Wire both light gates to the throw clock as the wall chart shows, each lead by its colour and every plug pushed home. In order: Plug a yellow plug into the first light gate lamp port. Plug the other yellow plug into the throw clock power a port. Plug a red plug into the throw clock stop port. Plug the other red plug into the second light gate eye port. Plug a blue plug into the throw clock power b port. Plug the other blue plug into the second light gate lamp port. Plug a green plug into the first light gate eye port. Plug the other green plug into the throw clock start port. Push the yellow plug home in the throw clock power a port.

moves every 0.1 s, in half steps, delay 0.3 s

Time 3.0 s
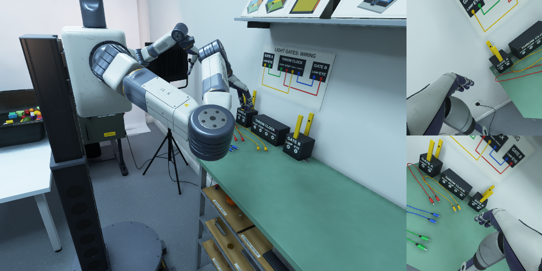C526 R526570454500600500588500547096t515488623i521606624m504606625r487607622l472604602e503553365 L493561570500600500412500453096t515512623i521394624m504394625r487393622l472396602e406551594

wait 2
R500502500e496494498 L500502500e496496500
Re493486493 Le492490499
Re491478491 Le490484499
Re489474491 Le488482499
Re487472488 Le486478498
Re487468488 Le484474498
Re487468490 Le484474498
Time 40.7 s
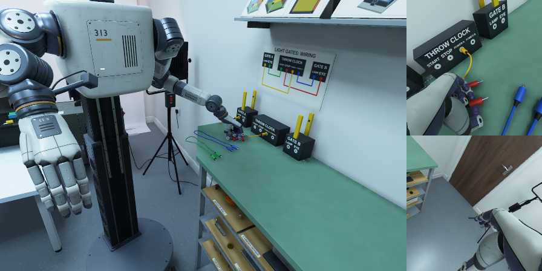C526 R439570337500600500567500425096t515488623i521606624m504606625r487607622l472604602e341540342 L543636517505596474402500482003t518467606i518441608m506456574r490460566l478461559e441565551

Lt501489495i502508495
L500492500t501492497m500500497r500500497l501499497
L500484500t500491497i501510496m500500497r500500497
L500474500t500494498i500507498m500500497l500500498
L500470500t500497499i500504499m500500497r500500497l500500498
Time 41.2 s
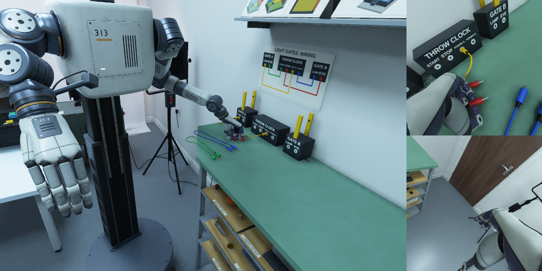C526 R439570337500600500567500425096t515488623i521606624m504606625r487607622l472604602e341540342 L543636517505596474402500482001t518465605i520443607m506456571r490460563l479460557e442565551

L500466498m500500497l500500498
L500470500m500500497r500499497l500499498
L502478500m500500497l500499498
hold
Lm500499498r500499498l500499498
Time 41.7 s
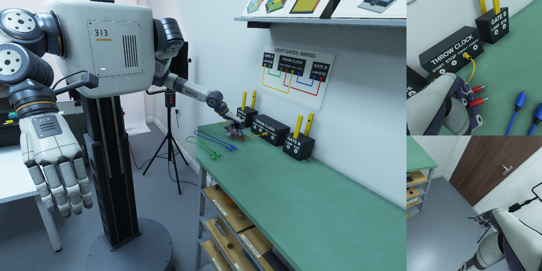C526 R439570337500600500567500425096t515488623i521606624m504606625r487607622l472604602e341540342 L543630517505596474402500481002t518466606i518443608m506456567r490460559l479460554e441563553

hold
hold
L502498500500488502500m500500499r499499499
L506496501498474502500
L510492499496456502500
L514490500496446504500e487572420
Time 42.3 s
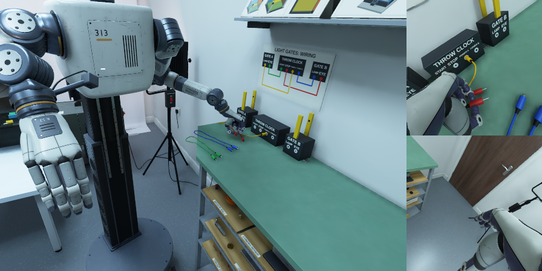C526 R439570337500600500567500425096t515488623i521606624m504606625r487607622l472604602e341540342 L544628517505596474402500481002t518466606i518443608m506455563r490458556l478458551e441562554

L516490498496436504500t501496497r500499500e506560434
L518490500496432504500t501494497i501506497e527542463
L518490500496432504500t501493497i501507496e542528485
L518488502496432504500t501493496i502508495e555524492
L518490500496432504500t501491496i502509495e560528483
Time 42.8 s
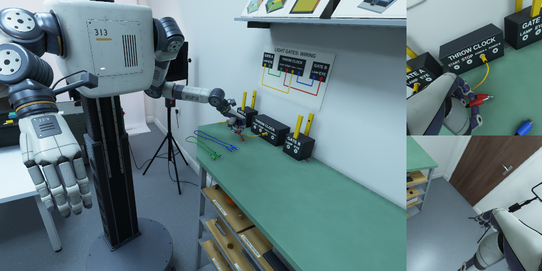C526 R439570337500600500567500425096t515488623i521606624m504606625r487607622l472604602e341539342 L547626517514596474418497443002t518466606i518443608m506455563r490457556l478458551e439575540

L518494500496432504500t501490495e566532472
L520498498495432505500i501509495e566540453
L520502500495430505500t501489495i501511495e566544435
L520504498495430505500e565546423
L518506498496430504500e566540421
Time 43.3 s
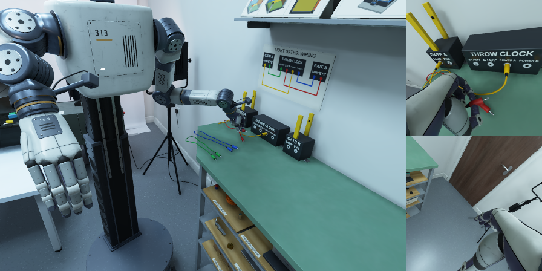C526 R439570337500600500567500425096t515488623i521606624m504606625r487607622l472604602e341540342 L551624518524595481462491408001t518465606i519443607m506455562r490457556l478458551e450582535

L518508498496432504500e567532423
L518510500496434504500e567526423
L520508500495434505500t502491496i502509495e568520415
L522508501495440505500t502492496i502508495
L537508510498458504500t501495498i501505498
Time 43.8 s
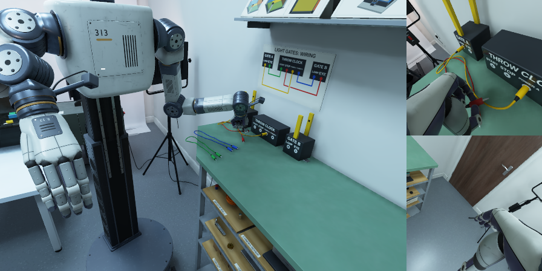C526 R439570337500600500567500425096t515488623i521606624m504606625r487607622l472604602e341540342 L556625518529595493519486403001t517465606i518444608m506455562r490457556l478458551e466592518

L552510524500478502500
L553508528
L545504525i501505497
L526500515t501494497i501506496
Lt501495498i501505497
